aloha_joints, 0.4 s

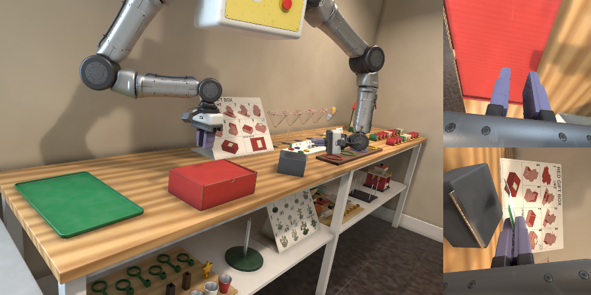R joints -19 65 -79 71 -144 -81 80, 47 -426 1004, 62 76 -17, 11 14 99, 0. L joints 16 33 -118 129 0 -92 40, -13 114 1027, 0 0 -100, 96 29 0, 20. Torso joints 759. Base. Camera -892 542 1281, 84 -47 -26, -46 -88 11
[0.284, 0.572, -2.068, 2.248, -0.002, -1.611, 0.707, 0.21, -0.323, 1.130, -1.376, 1.239, -2.516, -1.409, 1.394, 0.00, 0.759, 0.000, 0.000, 0.000]

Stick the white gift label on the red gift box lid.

[0.284, 0.571, -2.067, 2.248, -0.001, -1.612, 0.707, 0.21, -0.376, 1.096, -1.365, 1.373, -2.446, -1.324, 1.259, 0.00, 0.759, 0.000, 0.000, 0.000]
